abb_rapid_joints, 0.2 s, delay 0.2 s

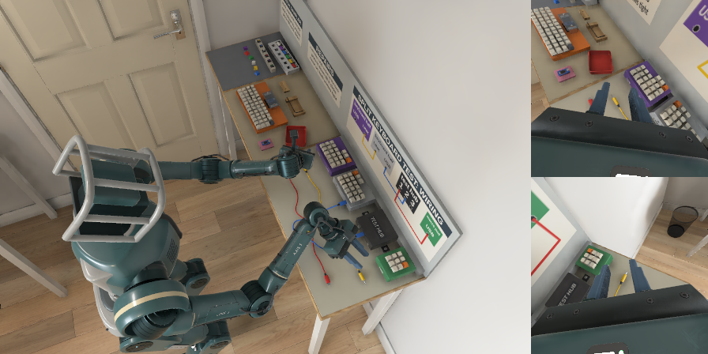R joints 53 1 -26 75 -27 -104 -120, 640 -235 147, 47 -61 -64, -79 -61 0, 35. L joints 56 3 -36 75 -18 -107 -115, 636 195 146, 50 59 -64, 76 -66 -1, 35. Torso joints 386. Base. Camera 235 -611 1406, 16 51 -85, 93 -36 -3
T_ROB_R: MoveAbsJ [52.7,1.4,-25.5,75.0,-26.7,-103.9,-120.4], vmax, fine, tool0;
T_ROB_R: g_MoveTo 34.7;
T_ROB_L: MoveAbsJ [55.7,3.3,-36.1,75.0,-17.7,-107.0,-114.5], vmax, fine, tool0;
T_ROB_L: g_MoveTo 34.7;
Set_torso [386.3];
Set_base [0.0,0.0,0.0];

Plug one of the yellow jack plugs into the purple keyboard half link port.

T_ROB_R: MoveAbsJ [53.0,0.9,-25.5,73.1,-27.4,-103.7,-118.9], vmax, fine, tool0;
T_ROB_L: MoveAbsJ [56.0,2.6,-36.1,73.0,-18.4,-106.8,-113.1], vmax, fine, tool0;
